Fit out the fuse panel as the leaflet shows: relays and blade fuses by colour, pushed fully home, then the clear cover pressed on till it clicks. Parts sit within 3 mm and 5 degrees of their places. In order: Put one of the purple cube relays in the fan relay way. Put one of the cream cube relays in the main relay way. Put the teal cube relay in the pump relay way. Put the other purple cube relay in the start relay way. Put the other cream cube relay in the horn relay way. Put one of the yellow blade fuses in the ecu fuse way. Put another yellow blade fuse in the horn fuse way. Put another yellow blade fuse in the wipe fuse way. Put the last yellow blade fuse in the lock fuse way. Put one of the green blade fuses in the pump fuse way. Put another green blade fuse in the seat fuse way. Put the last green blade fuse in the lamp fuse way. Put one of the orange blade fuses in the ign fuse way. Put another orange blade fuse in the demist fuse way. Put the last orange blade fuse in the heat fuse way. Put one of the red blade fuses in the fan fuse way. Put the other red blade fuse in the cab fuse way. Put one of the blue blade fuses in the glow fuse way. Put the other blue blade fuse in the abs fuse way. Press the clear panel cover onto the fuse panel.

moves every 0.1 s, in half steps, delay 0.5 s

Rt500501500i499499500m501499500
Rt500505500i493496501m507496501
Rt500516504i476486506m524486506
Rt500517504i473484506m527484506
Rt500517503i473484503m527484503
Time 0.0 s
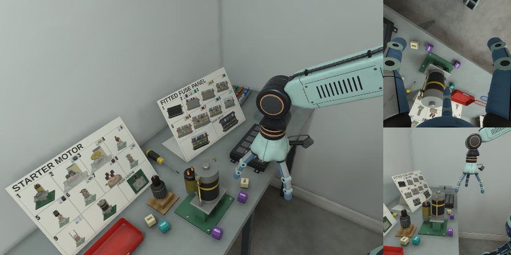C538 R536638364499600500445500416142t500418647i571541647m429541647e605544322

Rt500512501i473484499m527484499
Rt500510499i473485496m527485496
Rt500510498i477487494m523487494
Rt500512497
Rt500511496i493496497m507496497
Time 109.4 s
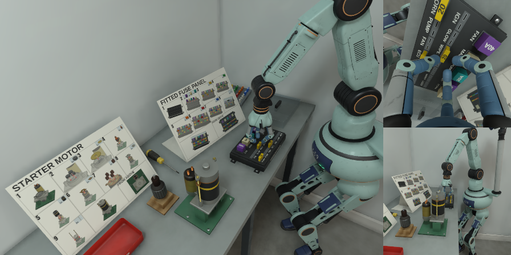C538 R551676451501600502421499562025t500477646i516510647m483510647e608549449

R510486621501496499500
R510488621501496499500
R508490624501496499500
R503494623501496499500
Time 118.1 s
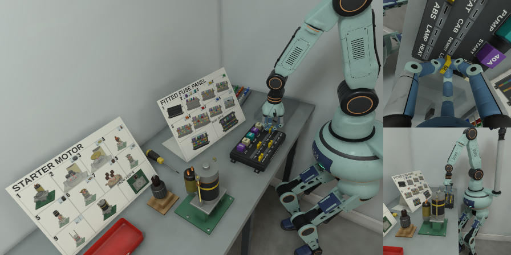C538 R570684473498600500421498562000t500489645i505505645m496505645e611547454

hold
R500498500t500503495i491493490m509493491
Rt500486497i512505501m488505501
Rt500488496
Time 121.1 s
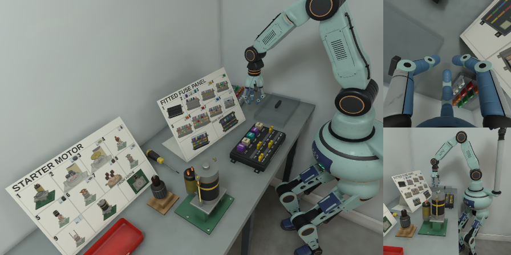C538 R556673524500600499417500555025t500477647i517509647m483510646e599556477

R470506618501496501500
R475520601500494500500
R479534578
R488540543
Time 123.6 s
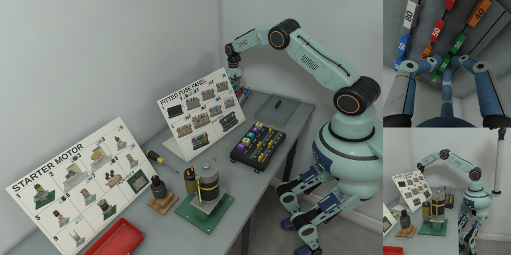C538 R541688579500600500412500548017t500482647i514508647m486508646e586591513

R504440490m505496499
R506424478m503497499
R514438445499502499500t500515493i482489489m516490489
R520464414t500528483i467481472m529482473
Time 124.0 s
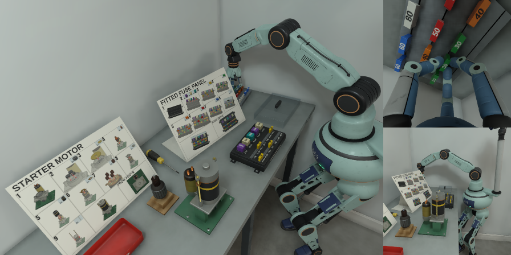C538 R541686579500600500412500548011t500485647i510507648m489507647e586591513

R526482392500504500500t500535474i461477458m537478457
R527494385t500533475i464479460m535478459
R530500379499504499500t500532477m535479460
R530500379
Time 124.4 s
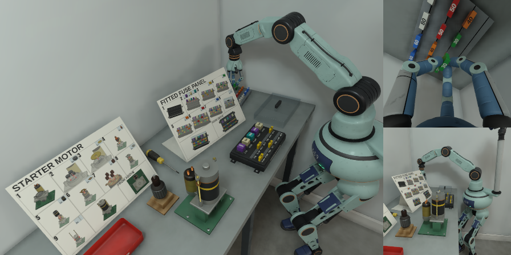C538 R543673573500600500413500549006t500484646i509505646m494504646e589580506

R525498381499504499500
R524500380
R520500378499504499500
R514500379
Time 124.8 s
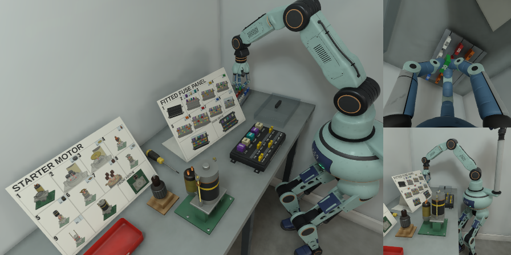C538 R549671548499600501414499551001t500487645i506504644m496504644e594564489

R511500379497502500500
R508500379497504500500
R504498378
R498498378499504499500
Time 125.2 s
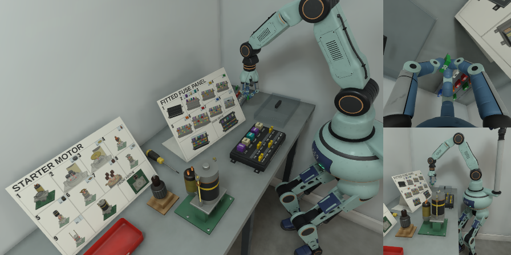C538 R555671522500600501415499553001t500487645i506504644m496504644e601554472

R495500378
R491500377497502500500
R487500379497504500500
R485500378
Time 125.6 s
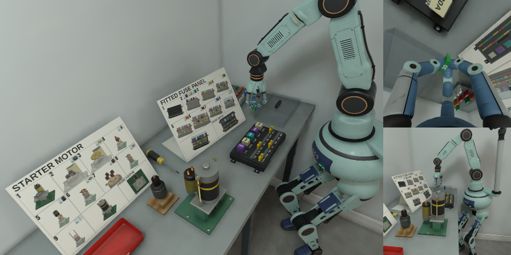C538 R558671495500600501417499555001t500487645i506504644m496504644e609548459

R485500378497504500500
R484500382
R485500396499502501500
R488502411500502500500
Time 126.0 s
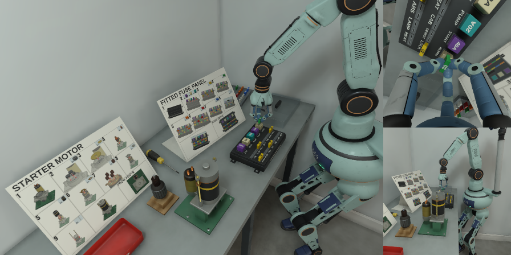C538 R557671468500600501418499557001t500487645i506504644m496504644e615546452

R491512444499502499500
R494522476
R497516492
hold
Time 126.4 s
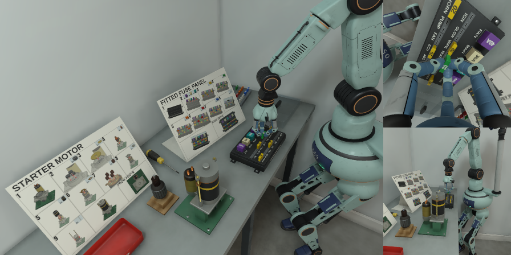C538 R555671443500600501419499559001t500487645i506504644m496504644e615546449

hold
R499500501499500501500
hold
hold
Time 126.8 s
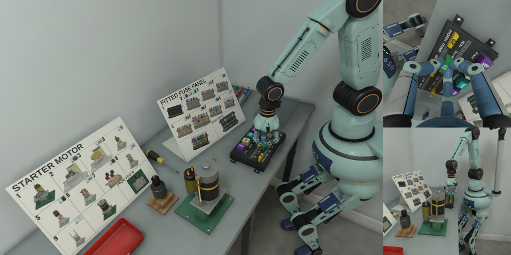C538 R554674435500600501420500560001t500487645i506504644m496504644e611548447

R501514499501502499500
R500528497504502498500
R499530499
R501524499503500500500
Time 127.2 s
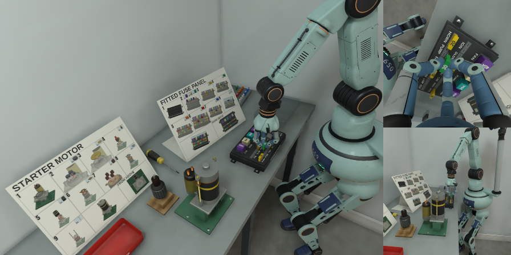C538 R554674435500600500420500560001t500487645i506504644m496504644e611548447

R501518499
R500512500
R500506500
Ri465479461
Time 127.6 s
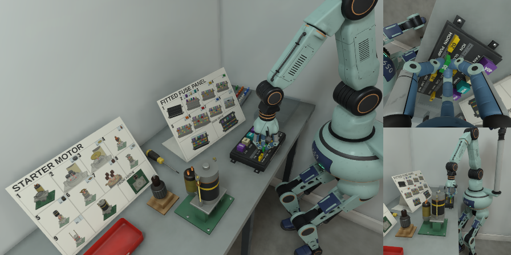C538 R554679435500600502420499561001t500487645i506504644m496504644e607549446

hold
hold
R500510500
R500520500
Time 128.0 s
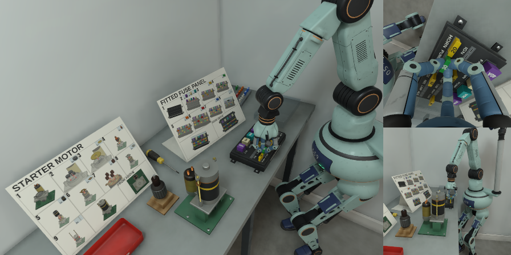C538 R554681435500600503421499561001t500487645i505504644m496504644e605550445

R501526501
R501526501
R501528501m534478461
R500528500
R500524500
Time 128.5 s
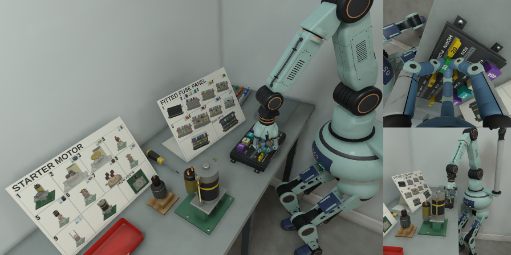C538 R554682435500600503421499561001t500487644i505504644m496504644e604551445

R500522500
R500510500
R500498500
R500498500
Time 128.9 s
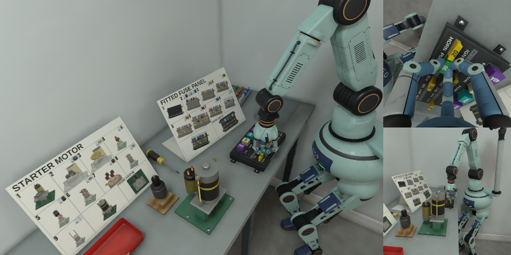C538 R554685435500600502421499561000t500488644i505504644m496504644e602551445

hold
hold
Rt500500497i494495495m506495494
Rt500484498i511505502m487505502
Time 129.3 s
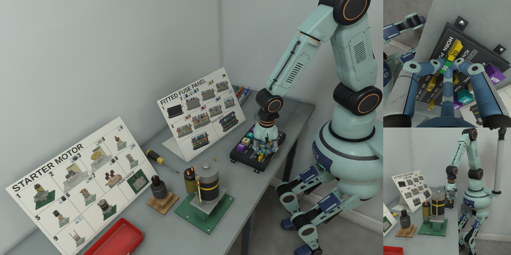C538 R554684435500600502421499561000t500488644i505504644m496504644e603551445

Rt500486496
Rt500485497
Rt500498502i506503502m494503502
Rt500504505i502501501
hold
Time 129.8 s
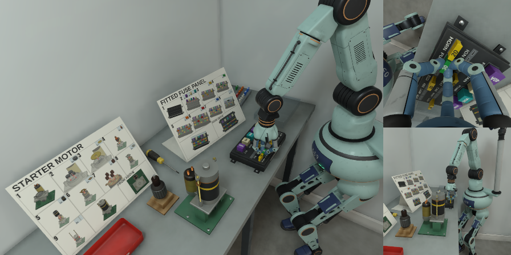C538 R554684435500600503421499561003t500485644i506504644m495504644e603551445

Rt500504503
hold
hold
hold
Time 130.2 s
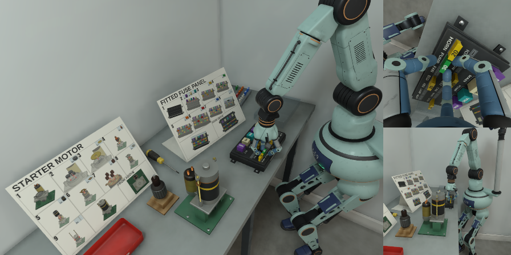C538 R554684435500600503421499561027t500472642i516509646m484509646e603551445

hold
R500482500
R502466504
R503462521
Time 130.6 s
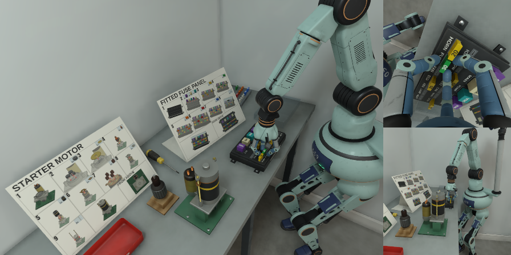C538 R554684435500600503421499561025t500477647i517509647m483510647e603551445

R506468545
R510482579499498499500
R514496608
R515500622500498500500
R517500625501496501500
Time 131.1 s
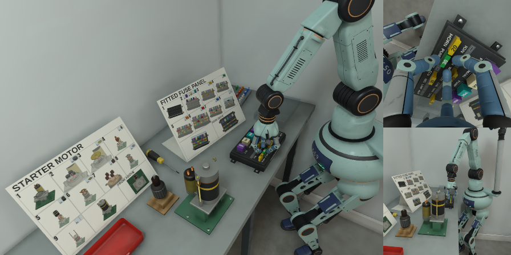C538 R554678437500600503420499561025t500477647i516509647m483510647e608549446

R519500626
R518502628501496499500
R513502627501496499500
R509502628501496499500
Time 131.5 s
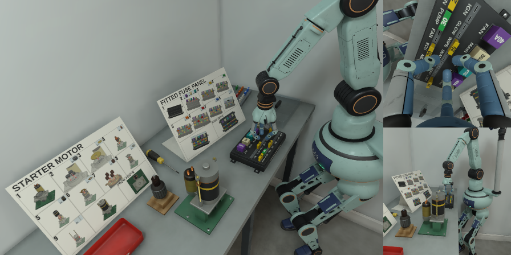C538 R556676458501600501420500560025t500477647i516509647m483510647e612547451

R506502629
R504502629503496500500
R498502629501496501500
R495500629501496501500
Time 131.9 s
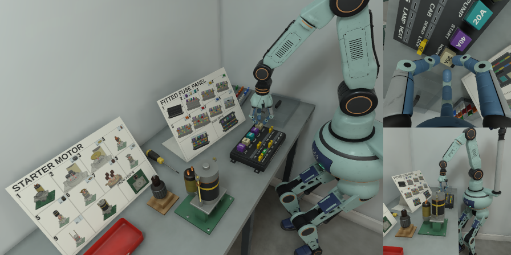C538 R559676486500600500418500557025t500477647i516509647m483510647e609548457

R491502628
R487502630501496499500
R482502629
R479502629501496501500
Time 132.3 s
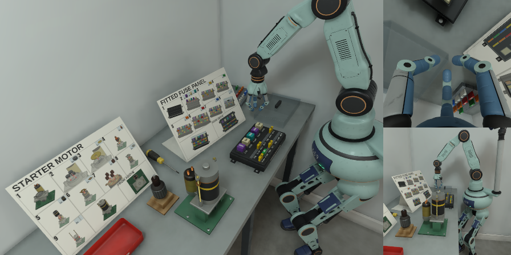C538 R560676514500600500416500555025t500477647i516509647m483510647e603553469

R478502627501496501500
R475502625
R475502625503498500500
R476504623501496501500
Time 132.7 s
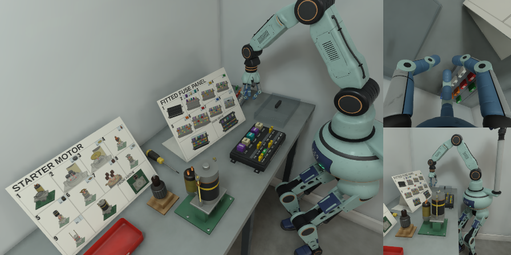C538 R556676542500600500415501553025t500477647i516509647m483510647e596561486

R480508607
R483514589501498501500
R488524553
R493532523
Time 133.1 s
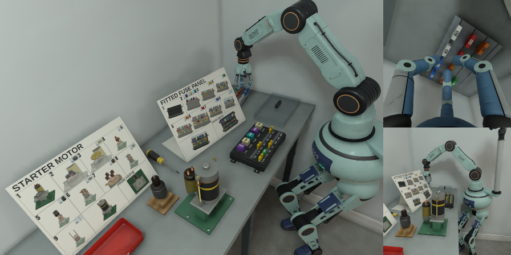C538 R551676569500600500414500551025t500477647i516509647m483510647e592575503

R498522506
hold
hold
hold
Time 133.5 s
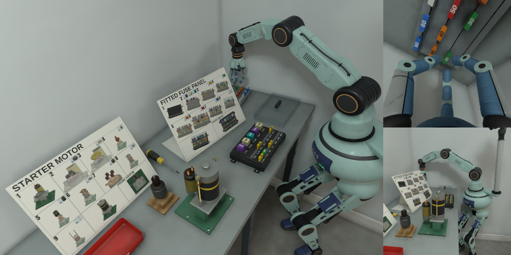C538 R547679588500600499413500549025t500477647i516509647m483510647e590592517

R499512499500498500500
R499524499
R500528500
R500526500
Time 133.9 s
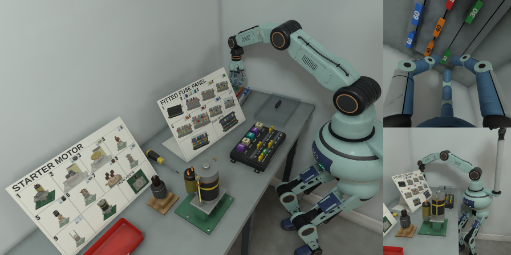C538 R547682589500600500413500549025t500477647i516509647m483510647e590594518

R500516500
hold
hold
Rt500505500i495497500m505497500
